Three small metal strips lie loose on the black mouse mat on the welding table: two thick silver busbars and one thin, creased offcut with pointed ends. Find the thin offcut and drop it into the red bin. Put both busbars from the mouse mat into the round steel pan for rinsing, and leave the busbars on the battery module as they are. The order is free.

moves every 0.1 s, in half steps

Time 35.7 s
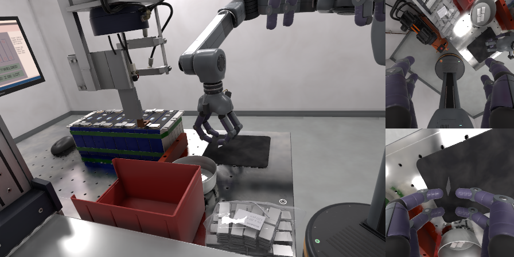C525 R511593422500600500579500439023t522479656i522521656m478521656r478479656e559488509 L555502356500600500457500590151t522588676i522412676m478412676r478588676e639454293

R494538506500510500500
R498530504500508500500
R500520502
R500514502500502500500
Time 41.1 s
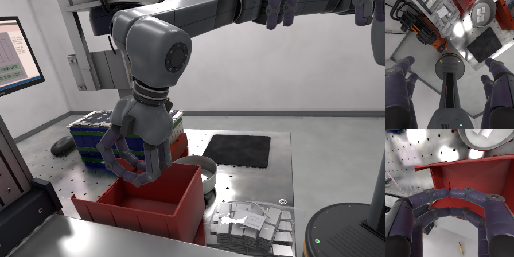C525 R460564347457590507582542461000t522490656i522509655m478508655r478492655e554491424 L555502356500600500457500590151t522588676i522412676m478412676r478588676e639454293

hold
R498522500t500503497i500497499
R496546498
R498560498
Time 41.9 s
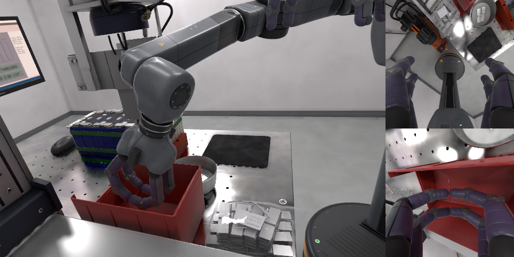C525 R459580347456590507582543461000t522490655i522509656m478508655r478492655e556500420 L555502356500600500457500590151t522588676i522412676m478412676r478588676e639454293

hold
R500500500
hold
Rt500502498i500497499m500497498r500503498
Rt500501500i500499500m500499500r500501500
Rt500499500i500501500m500501500r500499500
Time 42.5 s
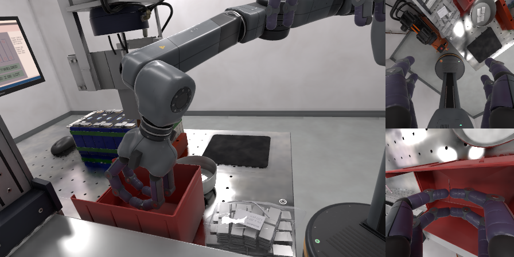C525 R459580347456590507582543461000t522490656i522509656m478508655r478492655e556500420 L555502356500600500457500590151t522588676i522412676m478412676r478588676e639454293

Rt500498500i500503500m500502500r500498500
Rt500496500i500504500m500503500r500497500
Rt500492500i500508500m500509500r500491500
Rt500493500i500508500m500510500r500490500
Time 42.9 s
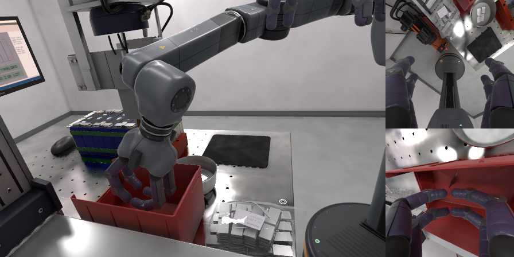C525 R459580347456590507582543461009t522485656i522513656m478511656r478489656e556500420 L555502356500600500457500590151t522588676i522412676m478412676r478588676e639454293

hold
hold
hold
hold
hold
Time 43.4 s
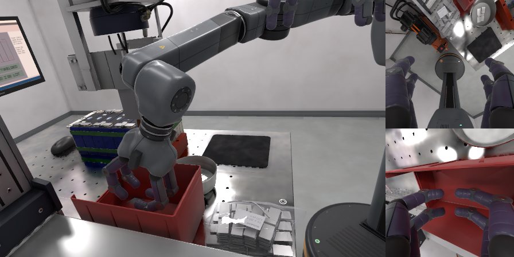C525 R459580347456590507582543461020t522481656i522519656m478519656r478481656e556500420 L555502356500600500457500590151t522588676i522412676m478412676r478588676e639454293

R500472500t500492500i500508500m500508500r500492500
R502444500t500485502i500516503m500516503r500484503
R504426502t500482510i500524517m500523517r500477517
R510422506t500482518i500516516m500515516r500485516
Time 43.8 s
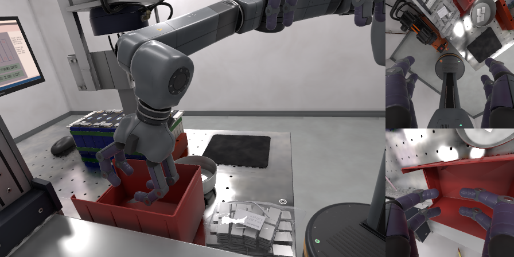C525 R459570347456590507581543461047t522467659i522533661m478533661r478467661e555494423 L555502356500600500457500590151t522588676i522412676m478412676r478588676e639454293

R525422511500498496500r500492512
R539430516500498494500i500503505m500504505r500496505e482438551
R553444520500500490500t500498503
R565458525499500486500i500502502
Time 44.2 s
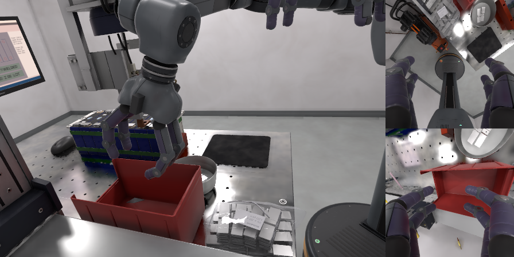C525 R467555350459591506583540461069t522456675i522544674m478544674r478456674e551481434 L555502356500600500457500590151t522588676i522412676m478412676r478588676e639454293

R571472527499498486500
R573480529499498486500t500500499
R569486527501500486500
R561488523501500486500
